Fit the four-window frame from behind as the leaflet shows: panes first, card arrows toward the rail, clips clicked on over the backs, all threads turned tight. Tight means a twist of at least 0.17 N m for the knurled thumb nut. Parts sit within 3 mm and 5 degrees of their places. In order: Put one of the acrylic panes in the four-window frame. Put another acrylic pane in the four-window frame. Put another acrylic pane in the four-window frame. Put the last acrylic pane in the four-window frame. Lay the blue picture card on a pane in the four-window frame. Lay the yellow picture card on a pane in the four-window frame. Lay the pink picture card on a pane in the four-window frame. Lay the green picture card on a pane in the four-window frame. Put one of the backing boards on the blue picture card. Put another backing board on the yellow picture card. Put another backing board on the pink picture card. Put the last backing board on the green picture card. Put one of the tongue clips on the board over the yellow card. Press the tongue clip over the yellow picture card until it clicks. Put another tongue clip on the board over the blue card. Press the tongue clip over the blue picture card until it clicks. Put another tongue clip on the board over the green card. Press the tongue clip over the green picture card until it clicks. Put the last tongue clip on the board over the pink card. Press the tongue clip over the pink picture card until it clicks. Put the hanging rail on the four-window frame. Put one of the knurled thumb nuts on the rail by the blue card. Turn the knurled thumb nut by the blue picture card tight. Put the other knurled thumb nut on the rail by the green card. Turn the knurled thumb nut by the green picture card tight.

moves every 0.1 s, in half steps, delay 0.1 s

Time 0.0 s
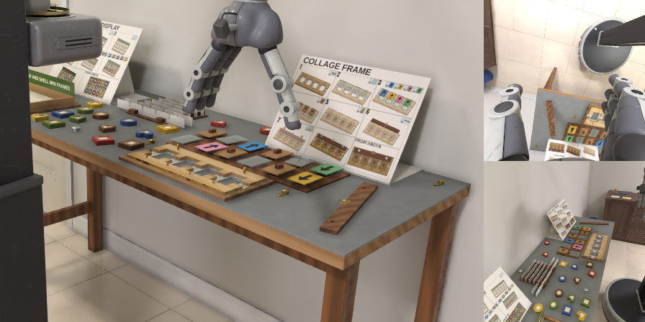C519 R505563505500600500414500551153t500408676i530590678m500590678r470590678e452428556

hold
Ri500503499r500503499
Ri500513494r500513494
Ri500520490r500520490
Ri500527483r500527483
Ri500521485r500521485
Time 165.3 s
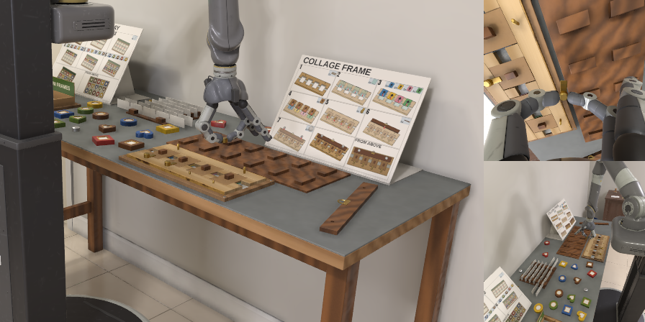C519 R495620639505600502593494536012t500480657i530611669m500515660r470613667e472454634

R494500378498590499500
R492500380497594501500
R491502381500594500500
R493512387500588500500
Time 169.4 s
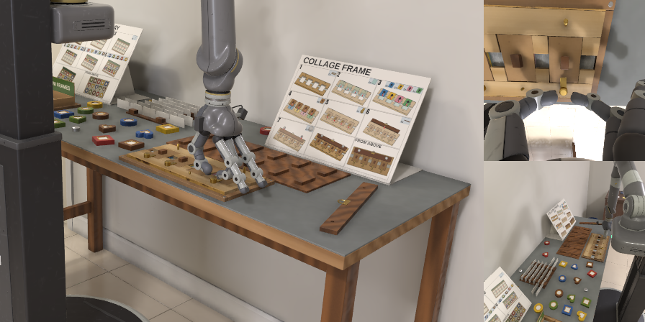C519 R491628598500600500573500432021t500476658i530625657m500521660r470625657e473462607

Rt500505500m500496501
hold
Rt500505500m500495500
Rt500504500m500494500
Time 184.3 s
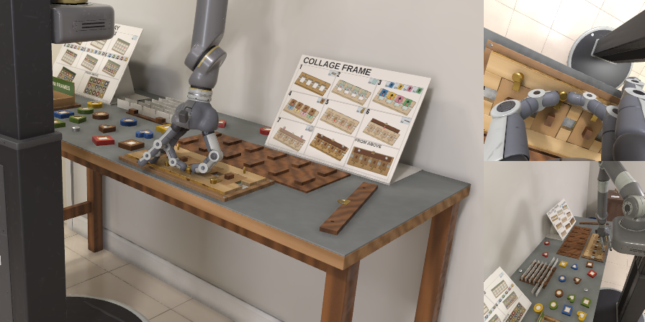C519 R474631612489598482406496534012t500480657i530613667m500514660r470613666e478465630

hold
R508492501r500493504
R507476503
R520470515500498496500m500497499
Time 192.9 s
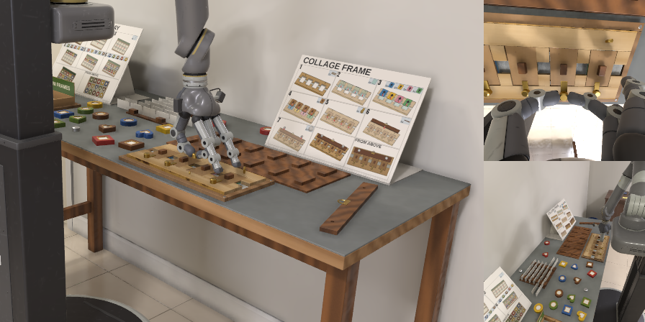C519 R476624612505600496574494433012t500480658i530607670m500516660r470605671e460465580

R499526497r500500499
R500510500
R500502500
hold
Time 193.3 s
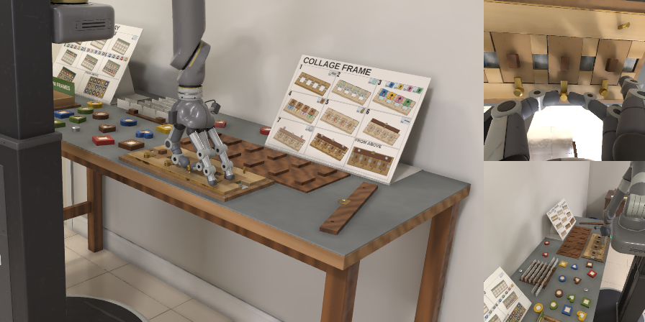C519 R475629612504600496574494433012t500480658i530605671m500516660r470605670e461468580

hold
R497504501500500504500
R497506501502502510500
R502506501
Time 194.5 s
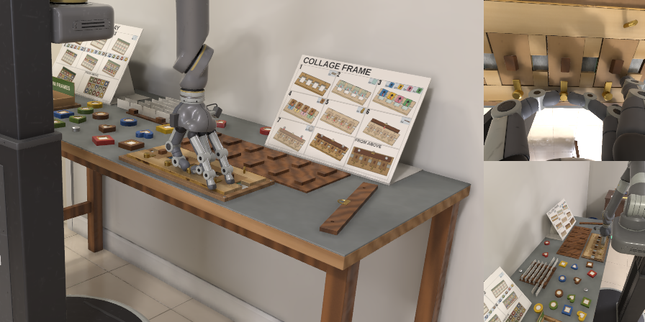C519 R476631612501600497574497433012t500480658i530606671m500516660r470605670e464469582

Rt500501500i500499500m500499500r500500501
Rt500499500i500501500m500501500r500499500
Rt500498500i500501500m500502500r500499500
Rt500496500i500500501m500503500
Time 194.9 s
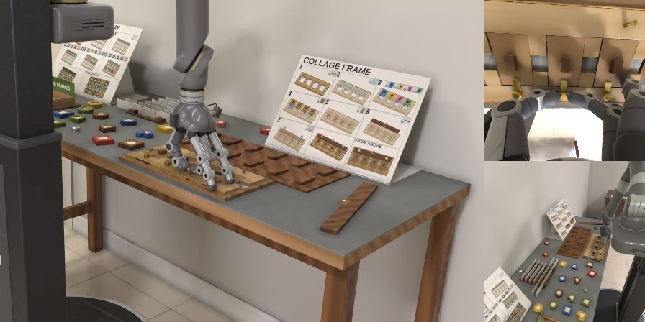C519 R476631612501600497574497433014t500480658i530606670m500516660r470605671e464469582

Ri500499500
Rt500498500i500497501
hold
R498502499
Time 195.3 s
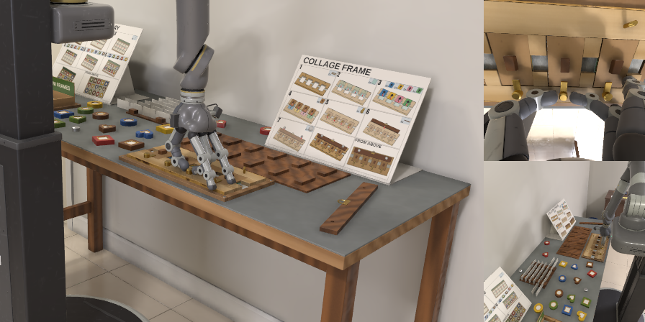C519 R476631612501600497574497433020t500477658i530609669m500519660r470604671e464469583

R498490499i500496503
R496480498i500495503
R498482499504500502500i500499500m500501500r500503498
R498490499506500500500i500510493r500511493
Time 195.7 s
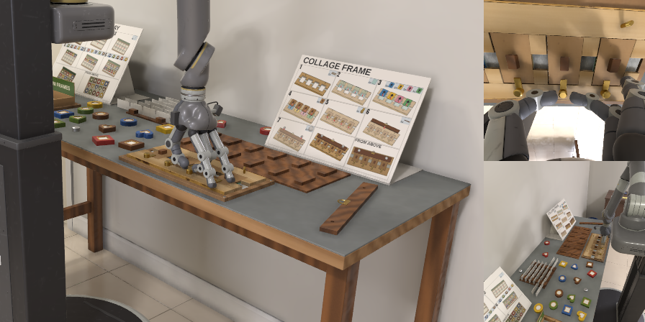C519 R475629612500600497574498433020t500476658i530605671m500519660r470605671e463465585

Ri500514491m500501500r500512492
Ri500512492m500501500r500511493
Ri500509493r500508495
Ri500506495r500507495
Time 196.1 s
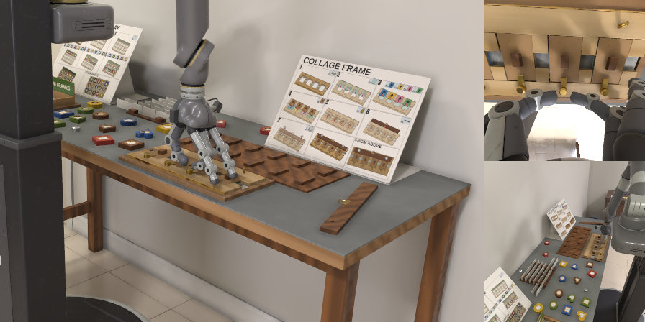C519 R475628611500600500574499433021t500476658i530618663m500520660r470616663e462465584

Ri500505496r500505496
Rt500501500
Rt500505500i500501499m500495500
hold
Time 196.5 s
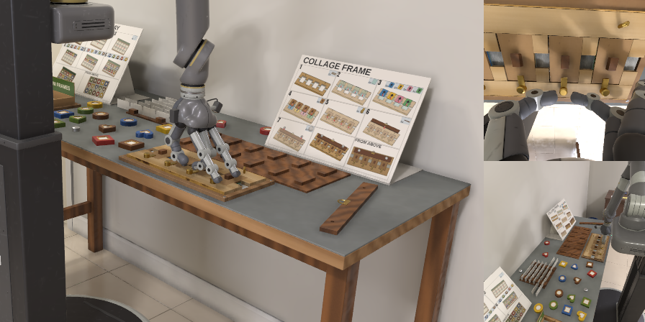C519 R475628612500600500574500433021t500477658i530625657m500521660r470624658e462465584

Rt500505500m500495500
Rt500504500m500495500
Rt500503500m500495500
Rt500503500m500495500
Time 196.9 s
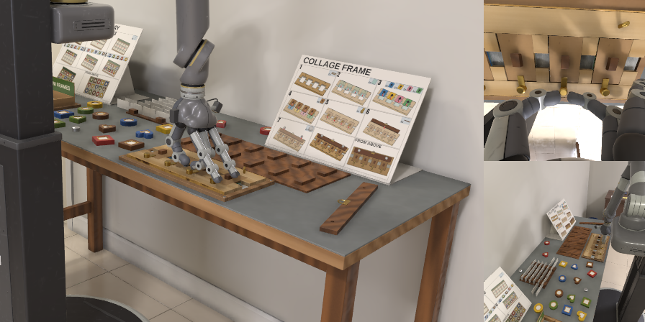C519 R475628612500600500574500433009t500482658i530622660m500514660r470624657e462465584

Rt500504500m500495500
Rt500504500m500495500
Rt500505500
Rt500505500
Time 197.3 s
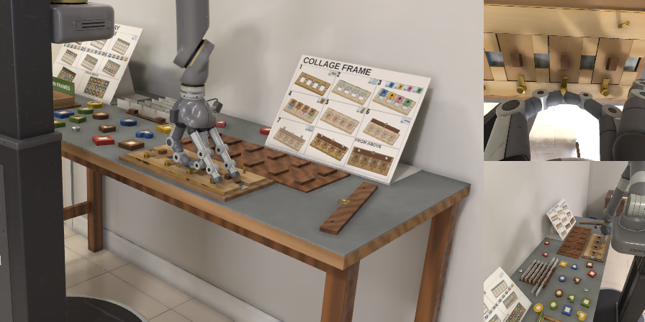C519 R475628612500600500574500433000t500486658i530622660m500508661r470624657e462465584

R500502500t500505500
R500508500t500501499i500502498m500496498r500499501
R500516500t500501498i500499501m500495497r500496503
R500520500i500497502r500495505
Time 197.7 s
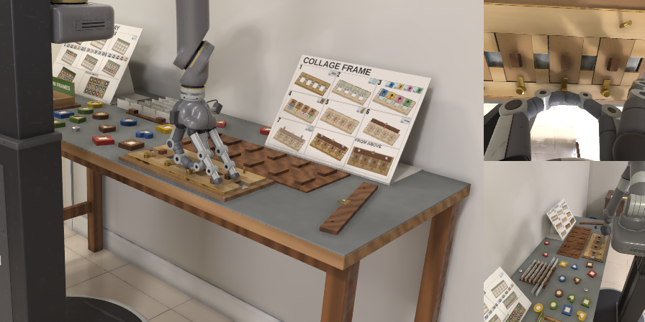C519 R475629612500600500574500433000t500488658i530621660m500508661r470624658e463466584

R500526500t500503498i500497502m500493497r500495504e505530483
R500532500t500505499i500495504m500491497r500492506e506536481
R500534500i500492506r500492506e508538482
R500534500r500492506
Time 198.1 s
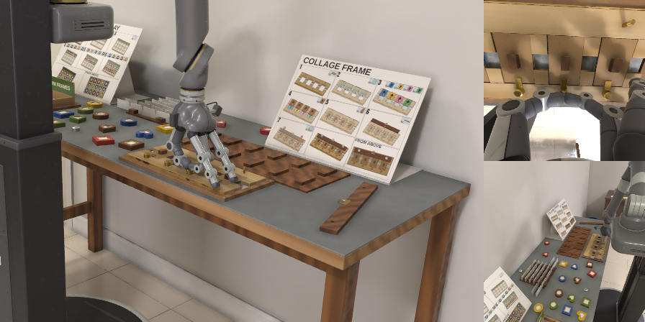C519 R475630612501600500574499433000t500488655i530615665m500509657r470614665e463468582

R500530500i500492505r500492505
R500512500i500492505r500492505
R500490500i500492505r500492505
R501474498t500504500i500492504r500492505e493470517
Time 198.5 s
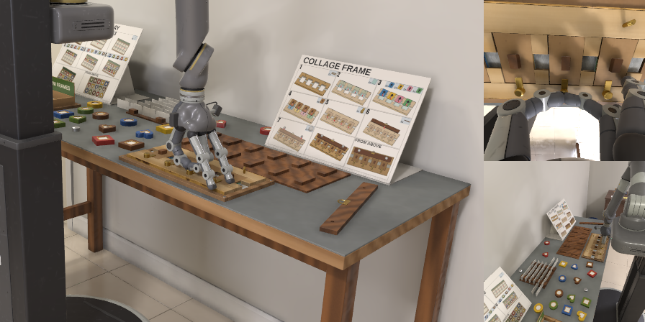C519 R475630612500600500574500433000t500489656i530606671m500507658r470606671e463467583

R500464500r500494503e488460519
R498472499i500496502m500492496r500497501e491470516
R500486500i500495502r500498501e496484509
Ri500495502r500497501e500496504
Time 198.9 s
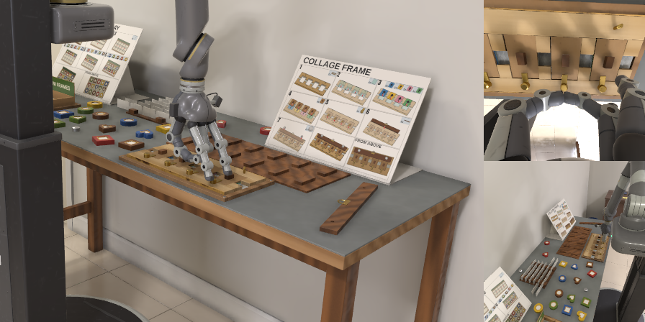C519 R475624612500600500574499433000t500488657i530599674m500507660r470599675e461461586

hold
hold
R508490497500508500500t500500499i500504498m500497498r500504498
R523480492500520500500t500489501i500517491m500512500r500516491
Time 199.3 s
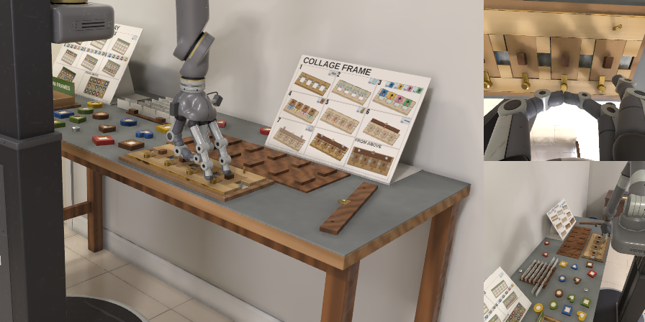C519 R475624612500600500573500432000t500488657i530595676m500507660r470596676e461460587

R546482484500540500500t500478502i500521487m500525501r500521487e493486506
R568490476498560499500t500478501i500521486m500526501e494506484
R582498469498572499500i500516488m500517500r500514490
R599500465500586500500t500492499i500508494r500510493
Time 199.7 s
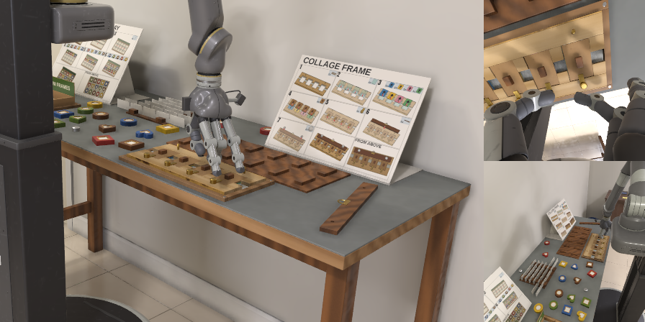C519 R487620607500600499544499410038t500469659i530618662m500530661r470616664e460458588

R610500464500598500500t500497500i500504497m500502500r500506495
R614500461498602499500t500499500
R616500460498602499500e528542501
R616500460498602499500r500503497
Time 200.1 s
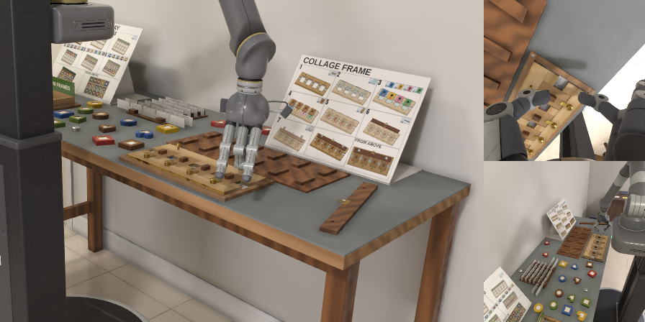C519 R515620597499600498462498408047t500464658i530625657m500534660r470622659e465467585

R615500457498602499500
R616500460497600501500
R616500461497598501500
R606500464498590499500e535570519
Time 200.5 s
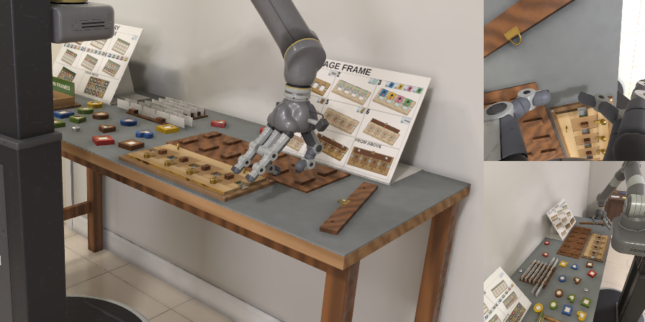C519 R537620589496600499412496453047t500464658i530625657m500534660r470622659e471477588

R596500466498582499500e522580500
R582500469496572498500e513582490
R565504475497558497500e511572494
R556506480499548497500e511574500
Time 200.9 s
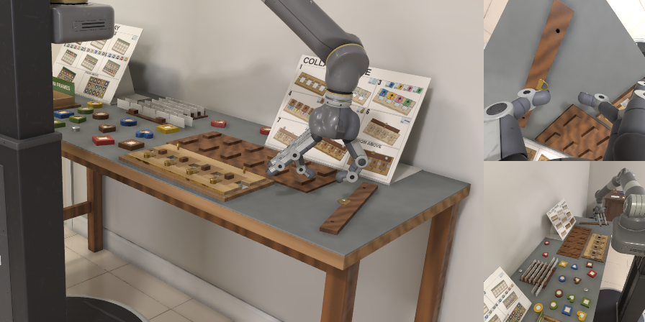C519 R556620582495600501401495511047t500464658i530625657m500534660r470622659e477495589

R553506481499544497500e511578509
R544516483498538499500
R528532490498524499500e505578519
R513532495499510497500
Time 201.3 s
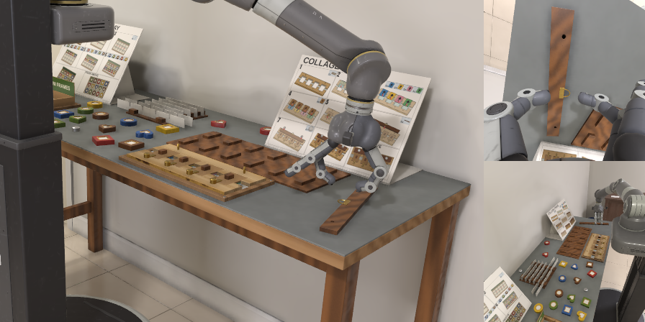C519 R566624578495600502409495541047t500464658i530625657m500534660r470622659e480513592

R504520495
hold
R501500503500500500500
hold
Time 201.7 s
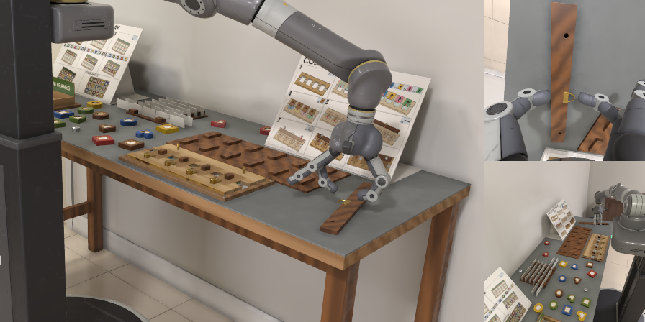C519 R567627578496600502410495543047t500464658i530625657m500534660r470622659e480521594

R500500500
hold
R504500502
R509504504500502500500
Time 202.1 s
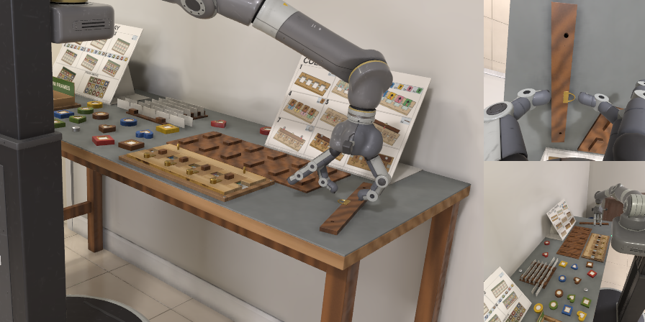C519 R568627578496600502410495543047t500464658i530625657m500534660r470622659e481522594

R509516504e499538517
R506528502e496548520
R503530499e497550529
R501524498e498542532
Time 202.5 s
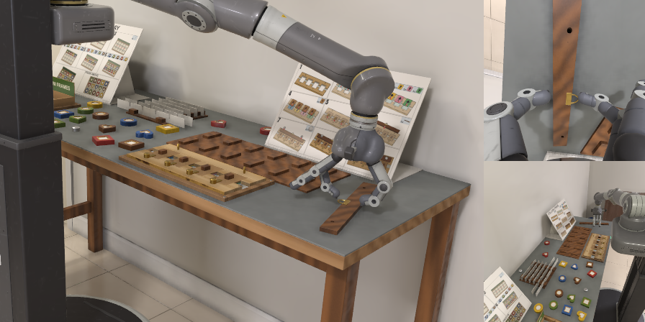C519 R569631578496600503410495544047t500464658i530625657m500534660r470622659e481529598

R500518500498500499500e500530526
R500510500e500518520
Re500512511
hold
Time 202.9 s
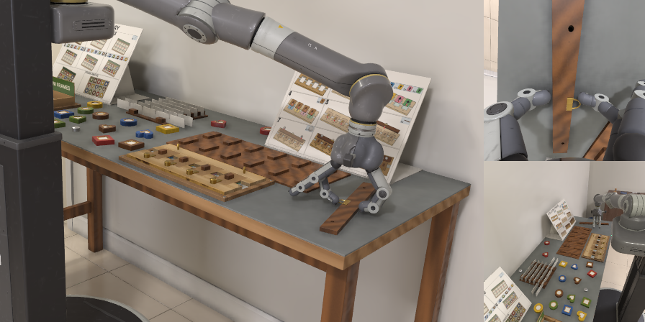C519 R569635578496600502410496544047t500464658i530625657m500534660r470622659e481536604

hold
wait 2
Rt500503500m500495500r500502498
hold
Rt500503500m500495500
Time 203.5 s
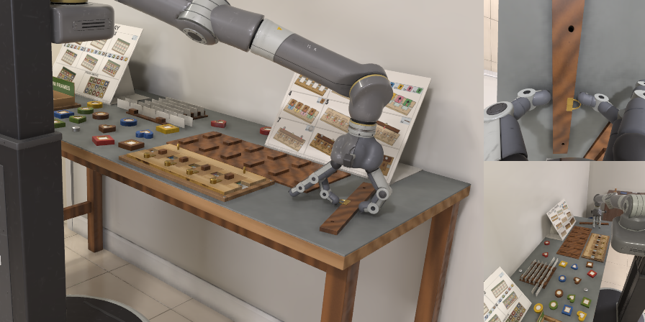C519 R569635578496600502410496544045t500465658i530625657m500533660r470622659e481537604

Rt500506500m500495500
Rm500495500
Rt500505500m500495500
Rt500499500m500495500
